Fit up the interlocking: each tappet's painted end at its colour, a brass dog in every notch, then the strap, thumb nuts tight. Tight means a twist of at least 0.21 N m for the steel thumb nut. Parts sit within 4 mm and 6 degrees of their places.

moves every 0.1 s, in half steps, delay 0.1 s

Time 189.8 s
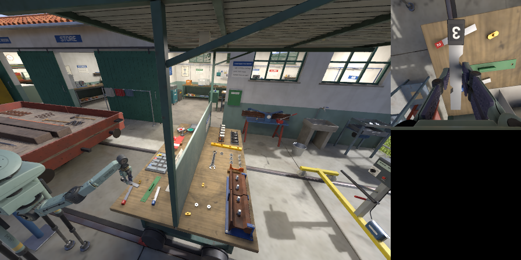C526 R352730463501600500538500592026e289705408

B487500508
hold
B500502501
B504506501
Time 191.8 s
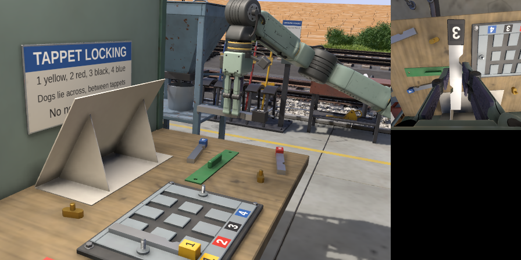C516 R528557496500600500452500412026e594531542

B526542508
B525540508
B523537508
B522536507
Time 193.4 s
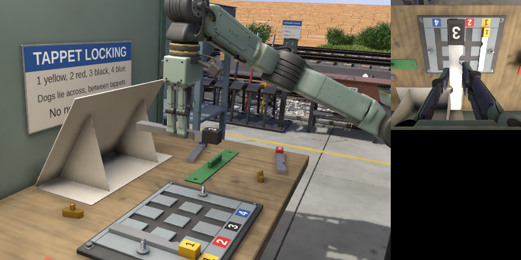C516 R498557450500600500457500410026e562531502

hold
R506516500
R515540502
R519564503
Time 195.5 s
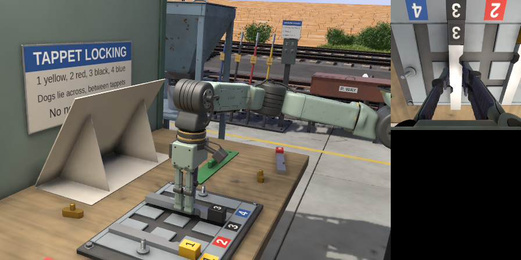C516 R503603450500600500457500410026e558554521

R502500500
R502502500
R500504500
R500504500
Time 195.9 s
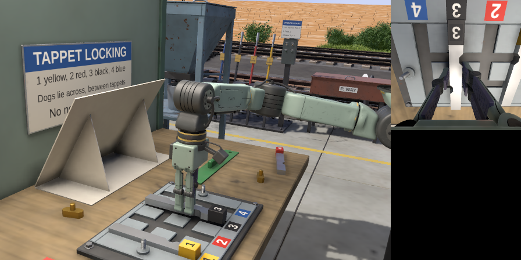C516 R503604450500600499458499409026e558555522

R500504502
R500504502
R500506500
R500504500
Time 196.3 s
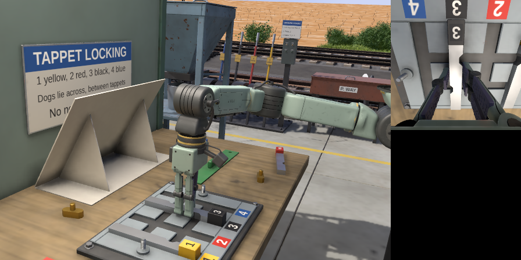C516 R503606450500600499458499409026e558556522

hold
hold
R500496500
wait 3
R500500500500500500510
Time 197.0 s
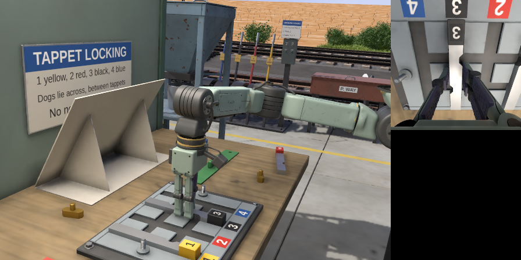C516 R503606450500600500458500409026e558556522

R500500500500500500509
hold
hold
hold
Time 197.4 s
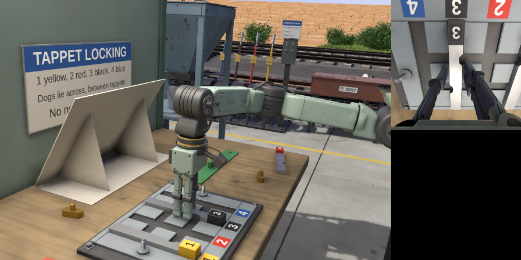C516 R503606450500600500458500409035e558556522

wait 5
R500482500
R501460504
R509438518500504506500
R518428539501510512500
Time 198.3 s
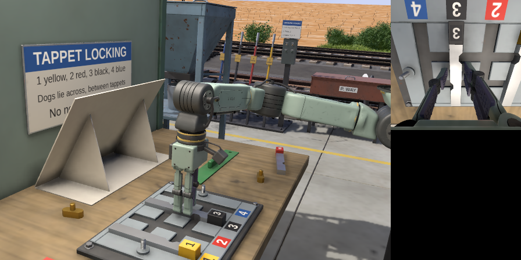C516 R504601451499600500457499409035e559552524

R529442565501518520500
R539462589501524529527
R545480602500526533500
R548486607500528533500e571488622
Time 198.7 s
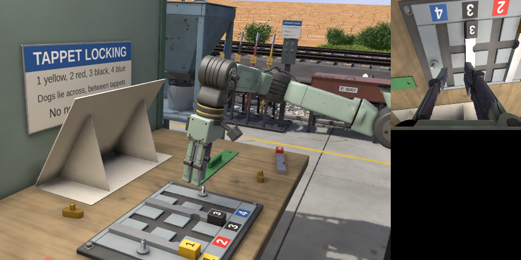C516 R511590467481598502446491417038e569545546

R551492609497528530500e576498612
R552494606495528528500e589504611
R554494606492530527500e594512602
R558496607489530521500e602518591
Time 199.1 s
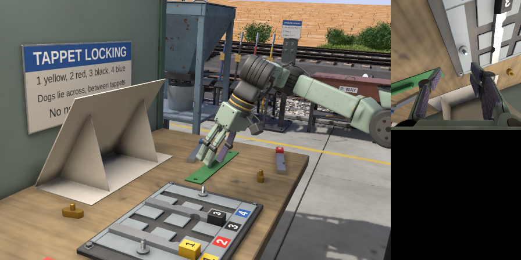C516 R522588490458591506433474430062e588546571

R560496604487528516500e611522585
R564498603486530512500e617532577
R569500600485532506500
R573502599483532498500
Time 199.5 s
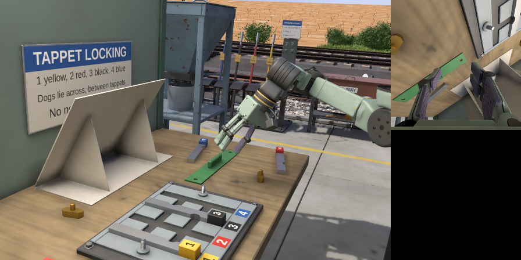C516 R536587513449585507424459450062e614552588

R576504596481532490500
R580506595480534485500
R584506586479534476500
R590508584481536468500
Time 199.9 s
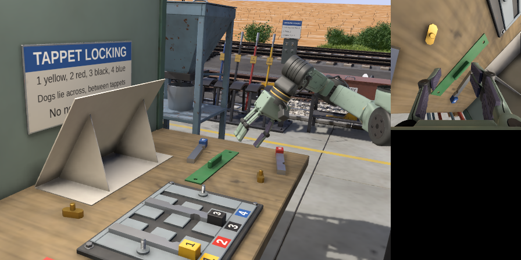C516 R553588533456590506412459476062e639560594

R592512577481538459500e587484500
R591516572484538455500e579458494
R578520561488532460500e571440486
R564526550491528465500e554450486
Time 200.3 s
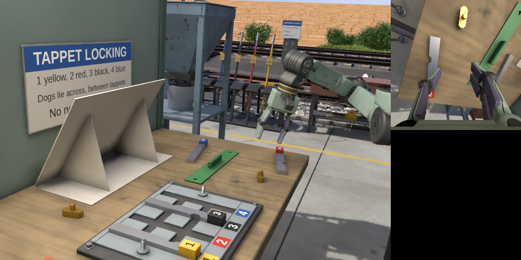C516 R573590549484599503401484505062e658553593

R543530532496518476500e529480493
R523530519498510486500
R508520508
hold
